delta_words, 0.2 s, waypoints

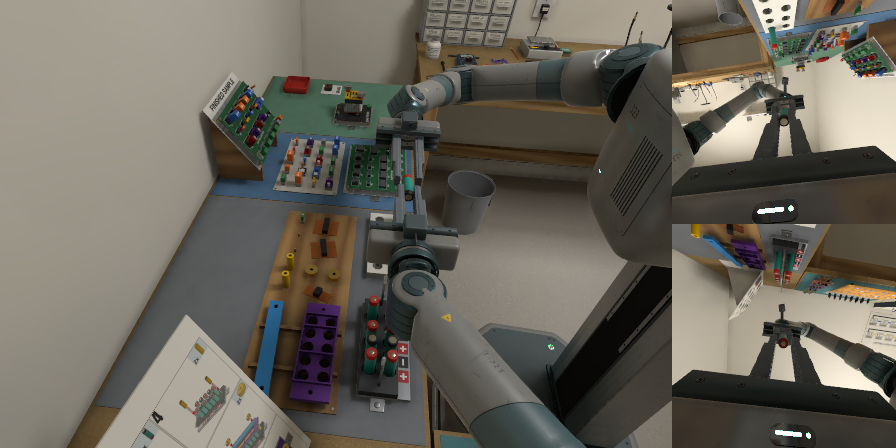R 146 446 633, -11 9 -99, 99 0 -11, 28. L 139 441 577, 11 8 99, -99 0 11, 17. Base. Camera 669, 2 67 75, 100 -3 0

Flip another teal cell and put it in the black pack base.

R right 4 down 17 away 24 tipaway 20 tipright 2 L left 12 down 7 near 27 tipnear 19 tipleft 2 close 9 B499500500
